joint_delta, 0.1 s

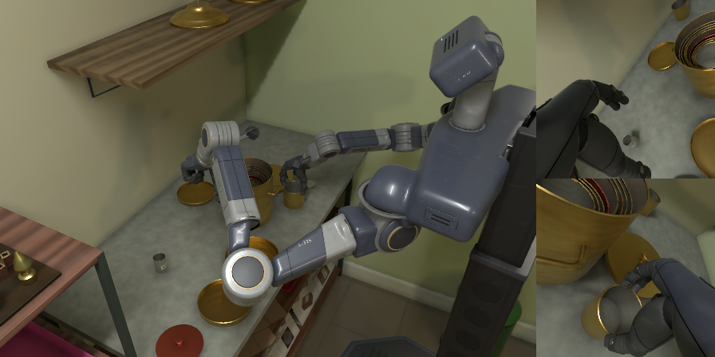R joints 35 59 -85 98 26 -83 67, 533 -110 73, 0 0 -100, 99 -14 0, 64, tips 15 8 125, 24 87 126, 6 87 125, -10 40 62, -21 40 56. L joints 58 85 -61 94 75 -84 18, 539 265 289, 0 0 -100, -97 25 0, 87, tips 15 4 125, 24 -98 126, 6 -98 125, -10 -40 66, -21 -39 60. Torso joints 525. Base. Camera -154 879 970, 51 -63 -58, -78 -62 -1

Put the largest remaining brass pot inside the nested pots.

R495519515510519481499485t502535493i498481498m500481496r500500497l500500499 L500501501500501499500501t500501500i500500500m500500500r500500499l500500500
